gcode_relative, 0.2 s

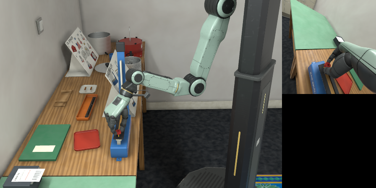R 328 524 130, 1 4 -100, 21 98 4, 9, tips 20 37 148, 22 75 149, 8 54 75, -13 52 67. Base. Camera -492 1414 941, 54 -71 -46, -81 -59 -4

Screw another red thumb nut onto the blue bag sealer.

G91 G1 X0.0 Y-0.1 Z-4.6 A0.0 B0.0 C0.0 S0.0
